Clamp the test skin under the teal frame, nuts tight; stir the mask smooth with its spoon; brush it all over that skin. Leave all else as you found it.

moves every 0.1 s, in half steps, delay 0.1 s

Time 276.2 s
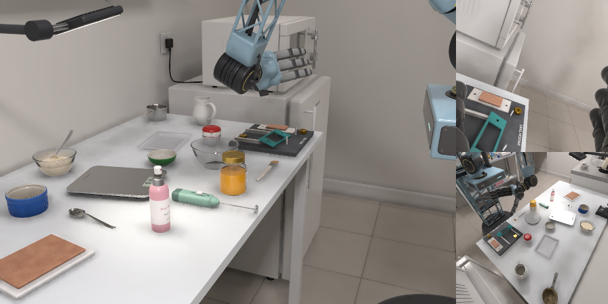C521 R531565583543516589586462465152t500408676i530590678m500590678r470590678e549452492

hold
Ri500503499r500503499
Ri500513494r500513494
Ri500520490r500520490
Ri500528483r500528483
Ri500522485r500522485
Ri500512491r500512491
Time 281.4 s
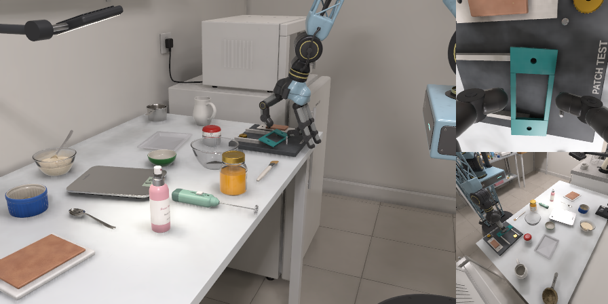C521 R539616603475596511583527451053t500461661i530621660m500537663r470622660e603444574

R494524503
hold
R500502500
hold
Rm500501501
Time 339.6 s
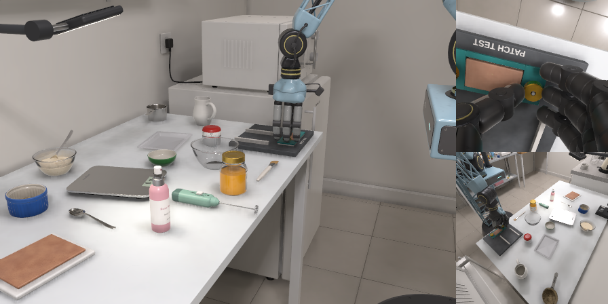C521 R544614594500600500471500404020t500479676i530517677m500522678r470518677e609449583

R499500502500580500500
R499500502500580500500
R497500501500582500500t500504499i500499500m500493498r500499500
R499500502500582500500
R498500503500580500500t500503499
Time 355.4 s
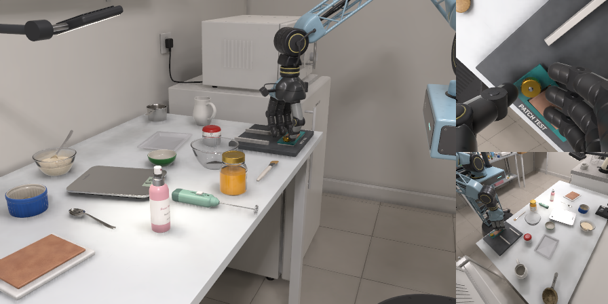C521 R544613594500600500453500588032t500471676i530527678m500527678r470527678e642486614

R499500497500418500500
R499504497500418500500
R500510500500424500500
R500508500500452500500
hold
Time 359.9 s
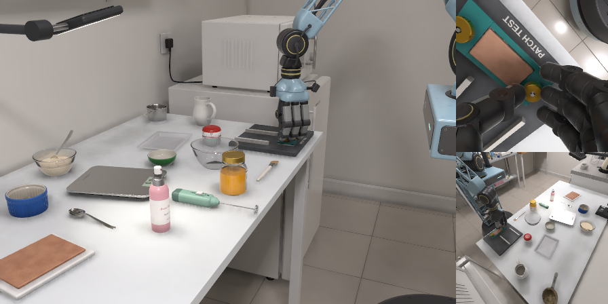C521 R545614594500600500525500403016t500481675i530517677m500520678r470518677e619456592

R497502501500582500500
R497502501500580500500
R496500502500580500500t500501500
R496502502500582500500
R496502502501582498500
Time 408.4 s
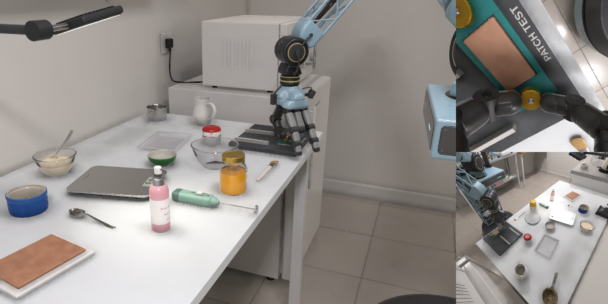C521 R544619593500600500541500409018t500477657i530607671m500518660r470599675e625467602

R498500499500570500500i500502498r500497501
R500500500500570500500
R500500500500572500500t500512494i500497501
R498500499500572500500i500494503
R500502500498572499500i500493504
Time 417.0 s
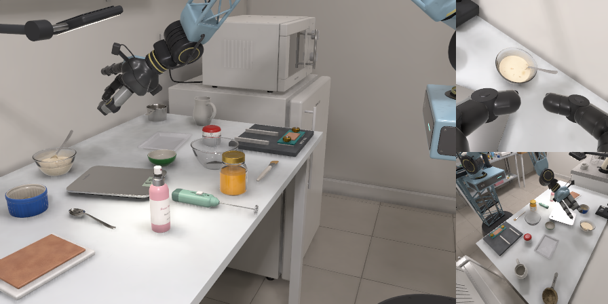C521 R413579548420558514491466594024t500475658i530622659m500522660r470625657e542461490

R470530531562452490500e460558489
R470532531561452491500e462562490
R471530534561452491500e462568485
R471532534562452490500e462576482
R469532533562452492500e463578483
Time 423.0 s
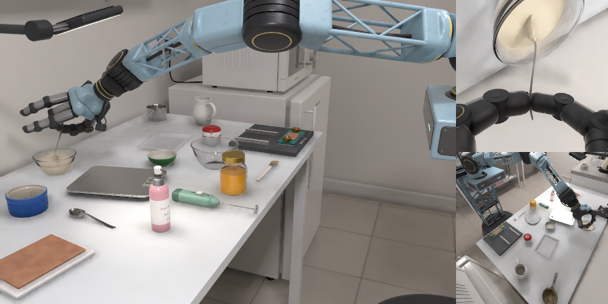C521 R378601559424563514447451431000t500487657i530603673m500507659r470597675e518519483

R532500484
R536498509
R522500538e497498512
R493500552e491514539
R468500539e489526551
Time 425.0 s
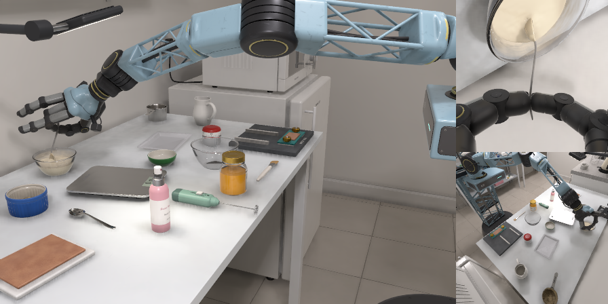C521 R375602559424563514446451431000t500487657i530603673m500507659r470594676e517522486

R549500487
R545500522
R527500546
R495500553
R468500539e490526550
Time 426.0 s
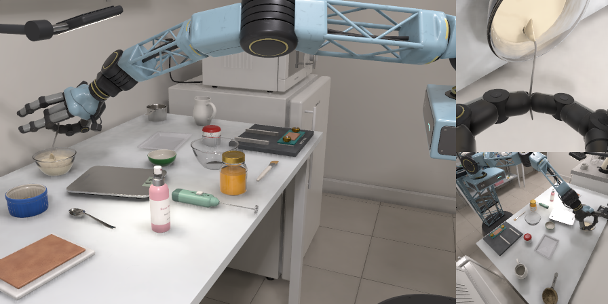C521 R375602560424563514446451431000t500487657i530603673m500507659r470594676e517522487

R550500490e511470458
R544500523e504484486
R526500543
R495500553
R469500542
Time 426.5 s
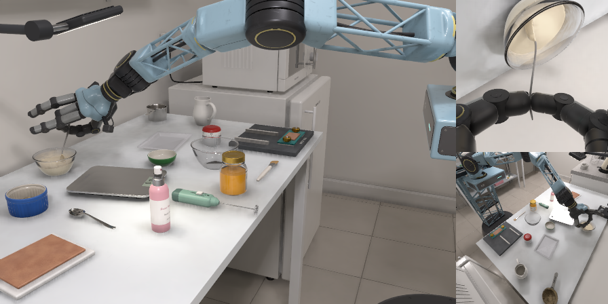C521 R383602559424563514447450431000t500487657i530603673m500507659r470594676e519517480

R453502510
R453500477
R475496455
R504498449
R534498462e509478445
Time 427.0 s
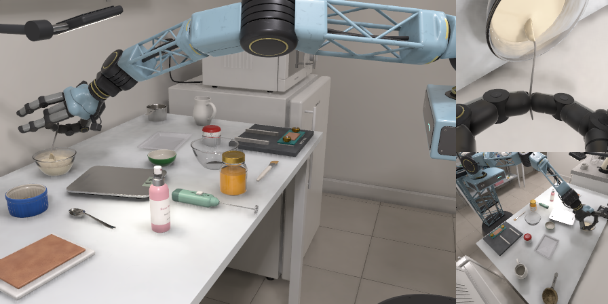C521 R374602561424563514447451431000t500487657i530603673m500507659r470594676e517522487

R551498488
R544500523
R527500546
R495502553
R468500539
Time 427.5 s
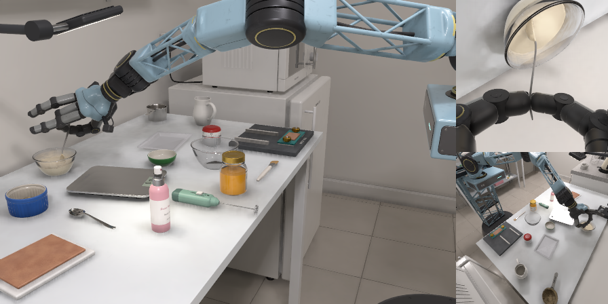C521 R383602559424563514447451431000t500487657i530603673m500507659r470594676e519517480

R453500510
R454500480
R475496455e501510482
R504498449e506494455
R534498462e508478447
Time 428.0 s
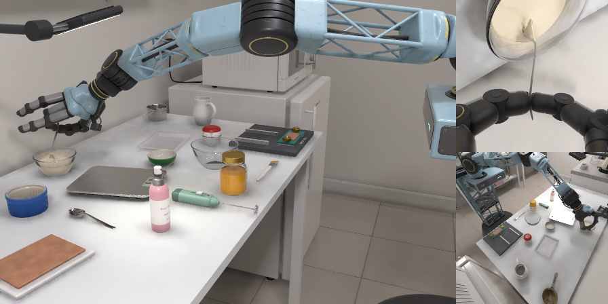C521 R374602560424563514447451431000t500487657i530603673m500507659r470594676e517522487

R551498488e509470457
R545500522e505482484
R525500545
R495502553
R469500542
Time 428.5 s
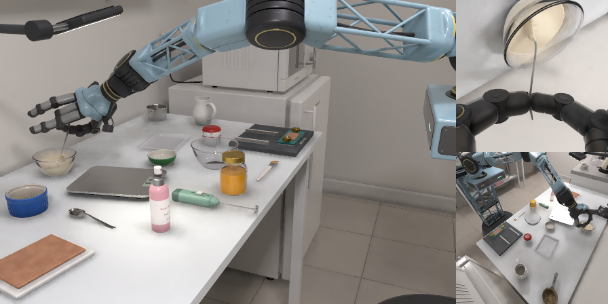C521 R383602559424563514447450431000t500487657i530603673m500507659r470594676e519517480

R453500510
R454500480t500507497i500505497m500487492
R476498454
R505498447
R533498464e510476448
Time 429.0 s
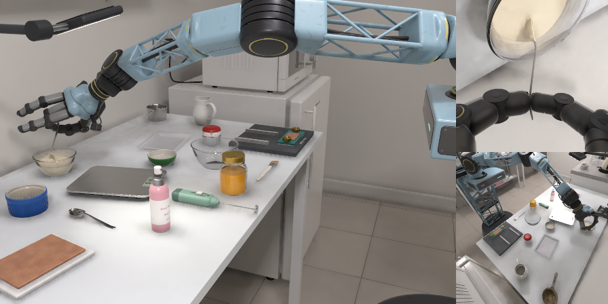C521 R374602560424563514446451431000t500487657i530606672m500507659r470594676e517522487

R550498490e510474455
R544498523e505482484
R526498543
R495502553
R468502539
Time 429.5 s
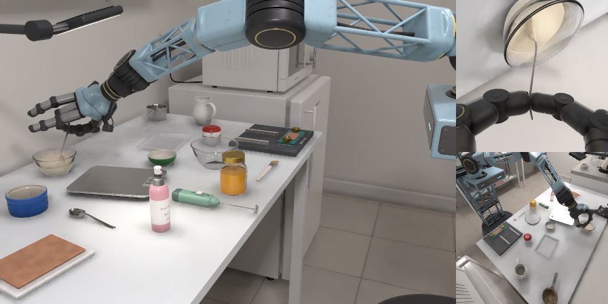C521 R383601559424563514447450431000t500487657i530608670m500507659r470594676e519517480

R453500510
R454498480
R475498455
R501500447e506494457
R509498464e506494462
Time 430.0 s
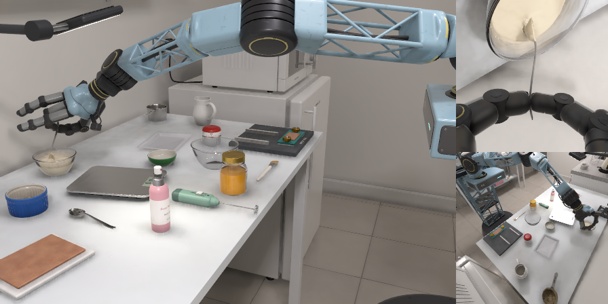C521 R374602560424563514446451431000t500487657i530608670m500507659r470594676e517522487

hold
hold
hold
hold
R504500500
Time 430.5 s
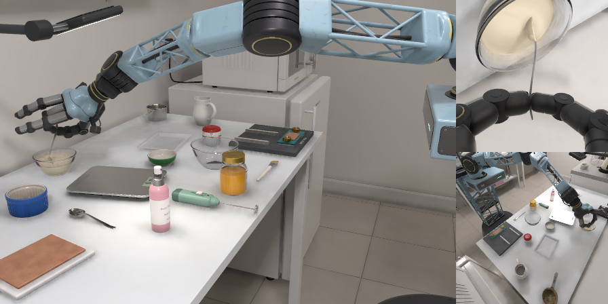C521 R375602555424563514447451431000t500487657i530608670m500507659r470594676e518521482

R524500498
R546498501
R544496521
R526500543
R495504553
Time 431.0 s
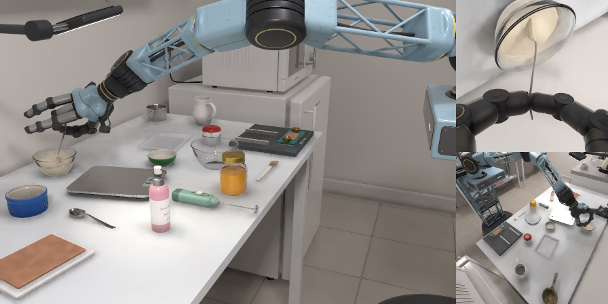C521 R381601555423563514447450431000t500487657i530608670m500507659r470594676e519517479

R468500539
R454498508e490532538
R454500480e493532517
R476498454
R504500449
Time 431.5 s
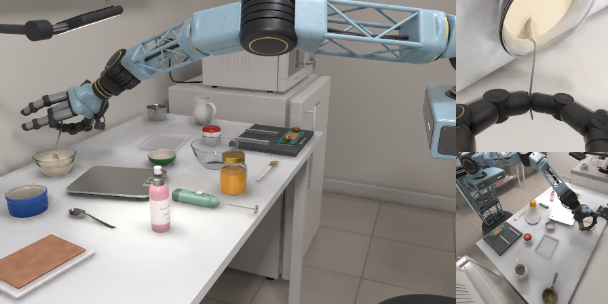C521 R375602562424564514447451431000t500487657i530608670m500507659r470594676e517522488

R533496464
R550500490
R545500522
R526500543
R493500552e492518537
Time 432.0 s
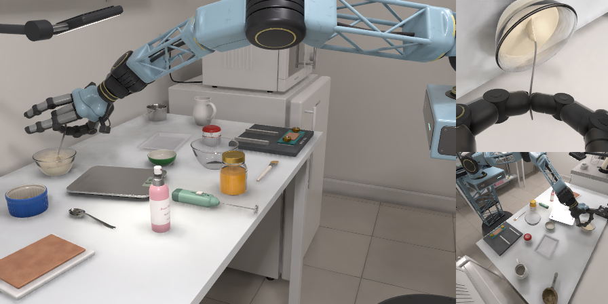C521 R381602556423563514447450431000t500487657i530608670m500507659r470594676e519517479

R468500539e487530550
R454502508e490530541
R454498480e493526519
R477498456
R504498449
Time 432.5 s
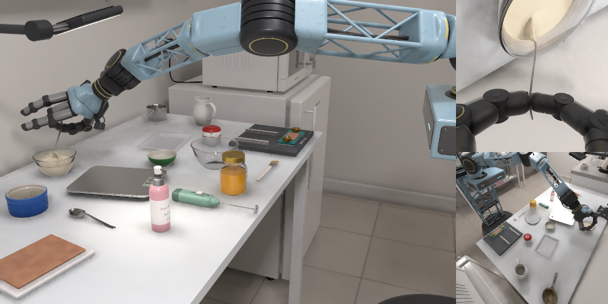C521 R375602562424563514446451432000t500487657i530608670m500507659r470594676e517522488

R533496464
R548498489
R545500522
R528500544
R496502551
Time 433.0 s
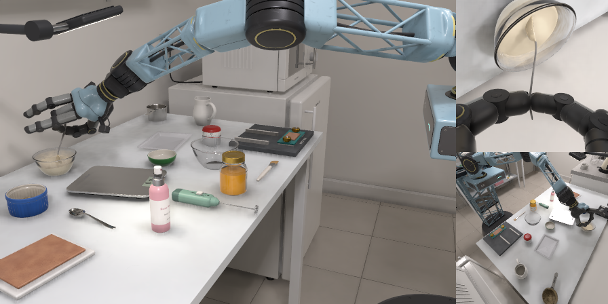C521 R382601556423563514447450431000t500487657i530608670m500507659r470594676e519517479

R466502538
R453500510e489536540
R454500480
R476498454
R504498449
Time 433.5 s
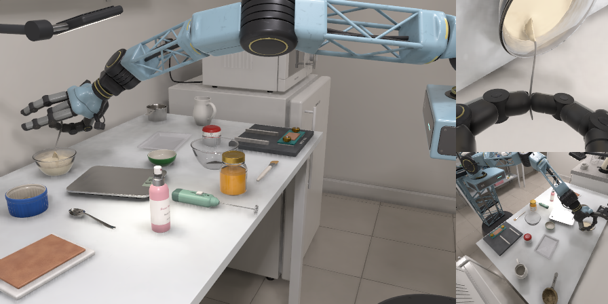C521 R375602562424564514446451431000t500487657i530608670m500507659r470594676e517522488

R535496465
R550500490
R545500522
R526500543
R493500552e492518537
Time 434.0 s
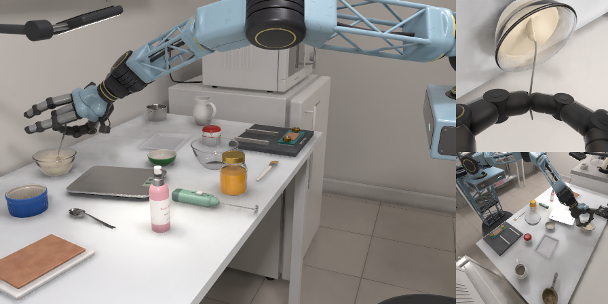C521 R382601556423563514447450431000t500487657i530608670m500507659r470594676e519517479

R466500538
R453502510
R454498483
R477498456
R503500446
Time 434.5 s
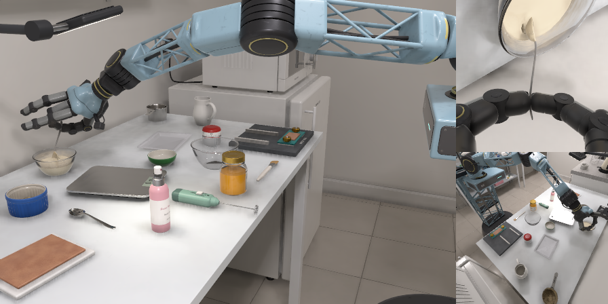C521 R375602563424563514446451432000t500487657i530608670m500507659r470594676e517522488

R534496462
R550498490
R544500523e505484484
R527500541
R495502541
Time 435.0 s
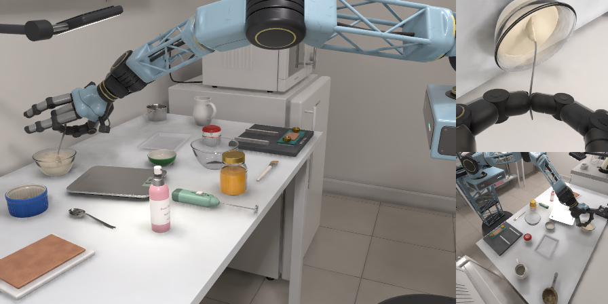C521 R382601557423563514447450431000t500487657i530608670m500507659r470594676e519517479

R469500521
R471500497
R488500484497498501500
R497504494486494501500
R495514513474490501500
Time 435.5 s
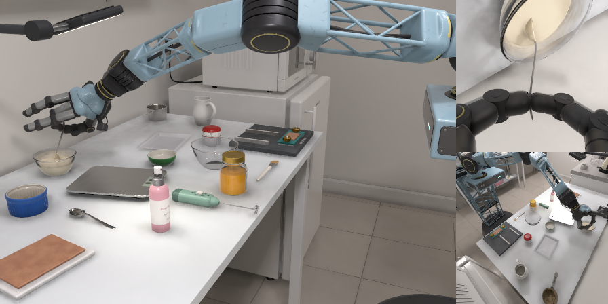C521 R379602561424563513447451431000t500487657i530608670m500507659r470594676e518519485

R495518529467488501500
R495518525465486500500
R492520521465484500500
R492524521465484500500
R492526521464484502500
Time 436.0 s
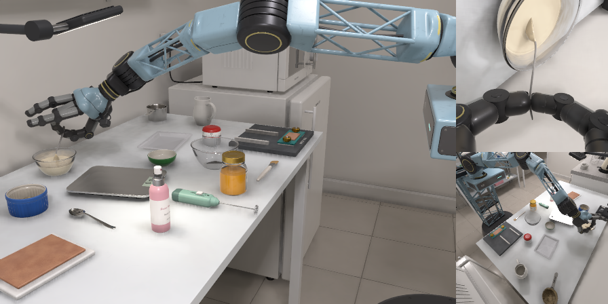C521 R377606564424563488453433442000t500487657i530608670m500507659r470594676e516523506

R493522517467486501500
R497516512477492500500
hold
hold
R502502501499498502500
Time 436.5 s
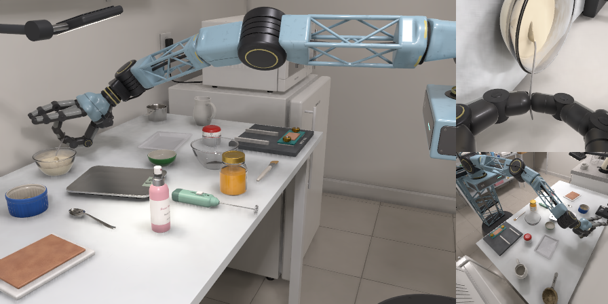C521 R375611567425558468458421455000t500487657i530608670m500507659r470594676e518535527

R501502503
hold
hold
hold
Re504488509
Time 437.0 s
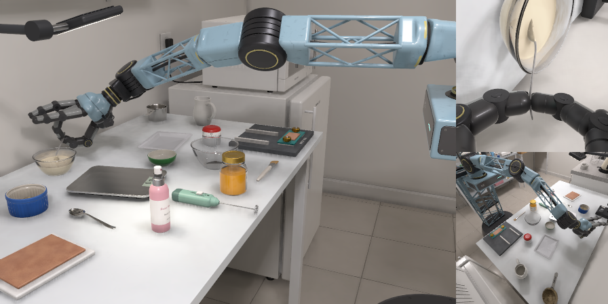C521 R375611567425558467459421455000t500487657i530608670m500507659r470594676e519535528

Re506480517
R502500501e507480520
Re508482518
Re509482521
Re509482524
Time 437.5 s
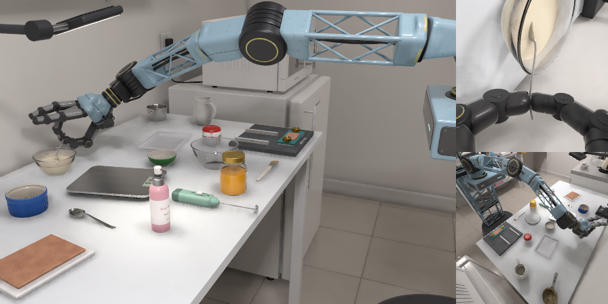C521 R375611567425557467459421455000t500487657i530608670m500507659r470594676e520532532

Re508488523
Re508490523
Re510488522
Re508490526
Re510490522
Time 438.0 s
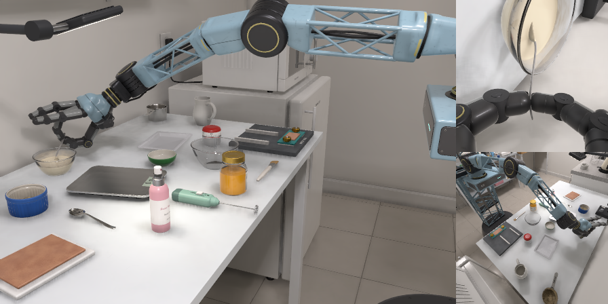C521 R375611567425557467459421455000t500487657i530608670m500507659r470594676e522528538

Re510492522
R501500498e509494524
R503500499499500497500e508496526
R500500500e509500524
Re510500522
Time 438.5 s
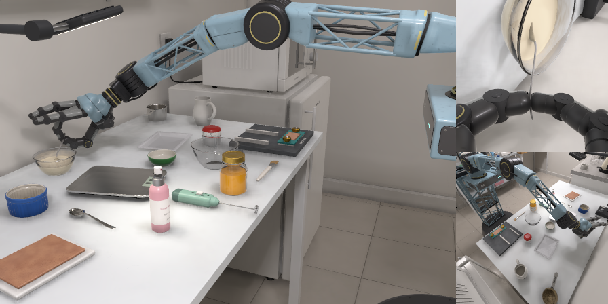C521 R375611567425558467459421455000t500487657i530608670m500507659r470594676e524526544

Re510500522
R503500499e509498524
Re509500524
Re509502521
R500500500e510504522
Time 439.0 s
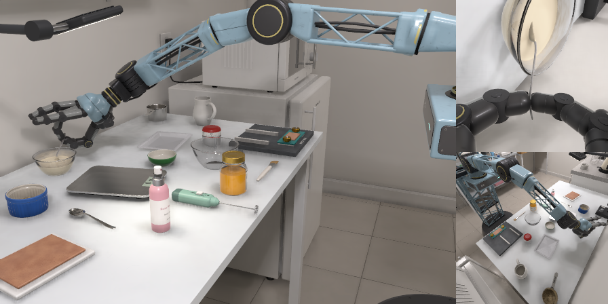C521 R375611567425558467458421455000t500487657i530608670m500507659r470594676e527526550

Re510506522
Re510506522
Re507508520
Re511506520
R501500498e511506520
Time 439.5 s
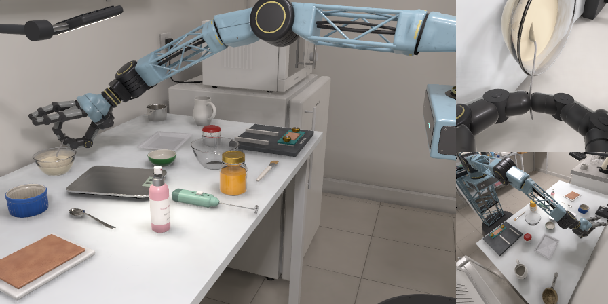C521 R375611567425558467458421455000t500487657i530608670m500507659r470594676e529527556

Re511506520
hold
Re510512519
hold
Re510514519
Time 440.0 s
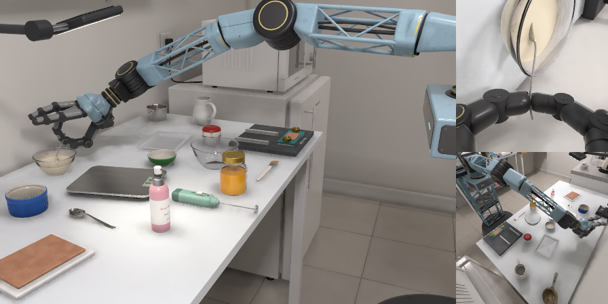C521 R375611566425558467458421455000t500487657i530608670m500507659r470594676e531529561

hold
Re508516518
hold
R500500500t500504498m500492496e507510511
Rt500501500m500499500e507508508
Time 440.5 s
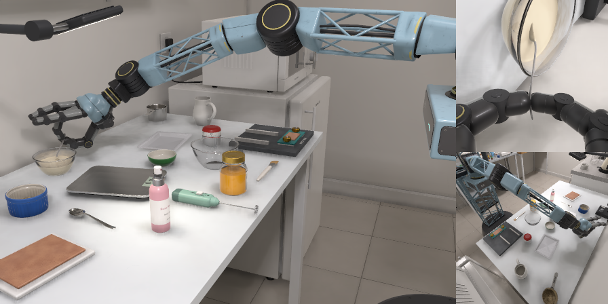C521 R375611567425558467458421455000t500487657i530608670m500507659r470594676e533532565

Rt500499500m500501500
hold
Rt500499499m500500499
Rt500499499m500500499
R503496502t500495500i500502499m500505499r500504498
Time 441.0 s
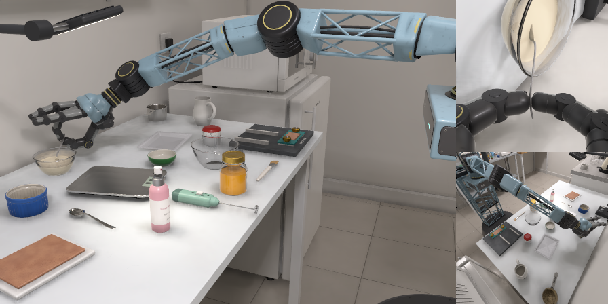C521 R375611567425558468458421455000t500485658i530608670m500509660r470594676e534533566

R511490504t500490500i500508494m500512499r500515493
R520482509t500487501i500507495m500514500r500522488
R528476512t500491501i500512490m500511501r500519488
R531466514t500496500i500510492r500515489
R536460514t500499500i500507495m500502501r500510492
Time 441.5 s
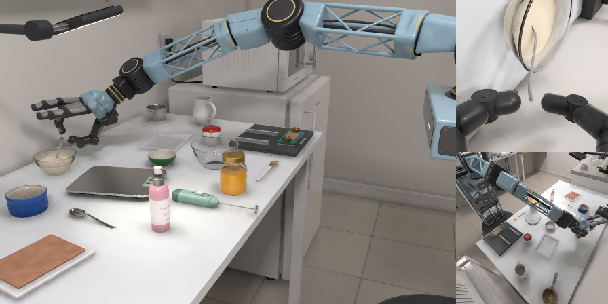C521 R378608568425558468458421455021t500476658i530612667m500520659r470611668e538527570

R551458511507494500500t500501500i500506495r500507494
R579464500523484497500i500505496r500504497
R598468490534476494500i500506495
R606470485537472492500
R607474483537470492500
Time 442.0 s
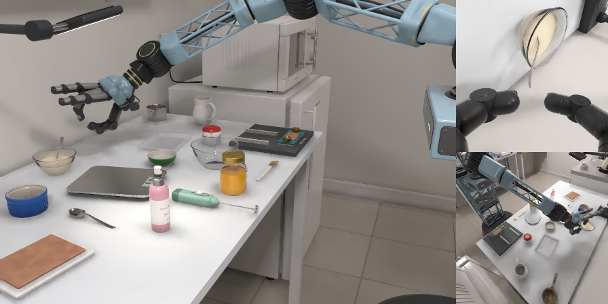C521 R396598569429563469463429441026t500474658i530622659m500524660r470625657e550505580

R609474484536468491500
R609476484534466490500
R606478485534466490500
R607482483534466490500
R607486483532464489500
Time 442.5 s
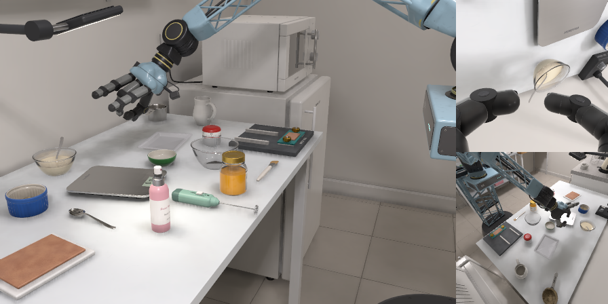C521 R424592566440576474480455413026t500474658i530625657m500524660r470625657e564478579

R609492484530464488500
R609496484529464487500
R610496483528462488500
R607498483526462487500
R608500486524462486500
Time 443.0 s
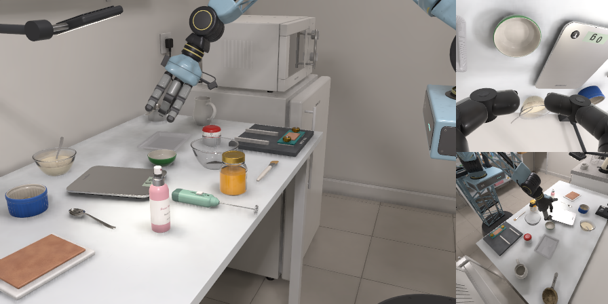C521 R453590561454587480508482402026t500474658i530625657m500524660r470625657e577459573

R607502483525460485500
R607506483522458485500
R605512482521458484500
R604522484521460484500e518466469
R601528485519458483500e511470469
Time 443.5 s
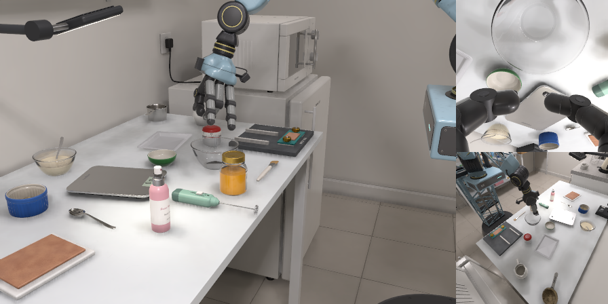C521 R482591558470595486542500409026t500474658i530625657m500524660r470625657e587446567

R600532484517458482500e507480476
R599536486516458481500
R597536485515456483500
R594538485515456483500
R591546486513460482500
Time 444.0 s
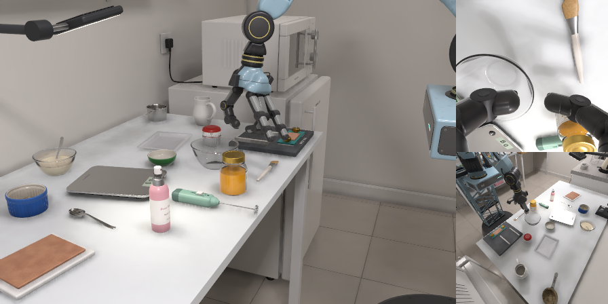C521 R509600554487599494574506433026t500474658i530625657m500524660r470625657e590441561

R584556487511462481500
R566552490506470485500
R534528494
R510506499502496497500
hold
